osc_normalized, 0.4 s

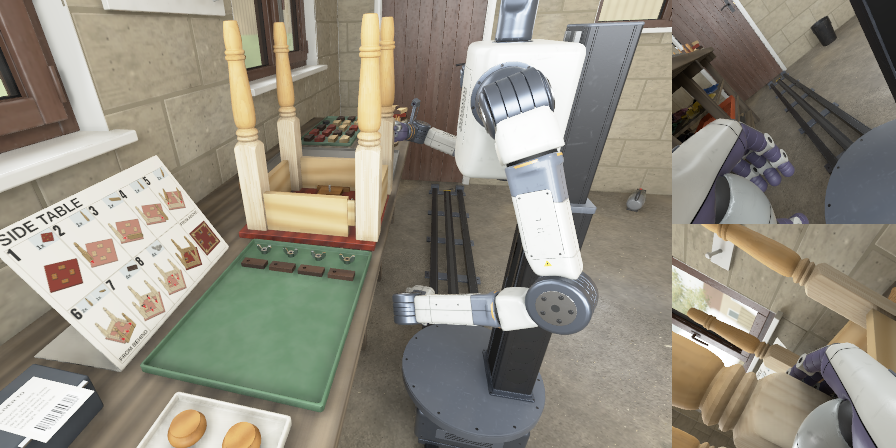R 343 -268 1004, 3 98 22, 100 -3 1, 54, tips 14 11 124, 20 80 125, 4 80 125, -13 80 122, -28 88 109. L 168 90 559, -12 -31 -94, 15 93 -33, 34, tips 15 -22 124, 21 -72 126, 4 -71 125, -13 -72 122, -27 -74 109. Base. Camera 220 906 1284, 22 -85 -47, -97 -23 -3

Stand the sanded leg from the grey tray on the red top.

[0.001, 0.005, 0.003, 0.000, 0.000, 0.000, 0.20, 0.008, 0.001, 0.000, 0.000, 0.000, 0.000, 0.000, 0.000, 0.000, 0.000, 0.000, 0.000, -0.006, -0.004, -0.001, 0.000, 0.000, 0.000, 0.000, 0.000, 0.000, 0.28, 0.000, 0.000, 0.000, 0.000, 0.000, 0.000, 0.000, 0.000, 0.000, 0.000, 0.000, 0.000, 0.000, 0.000, 0.000, 0.000, 0.000, 0.000]
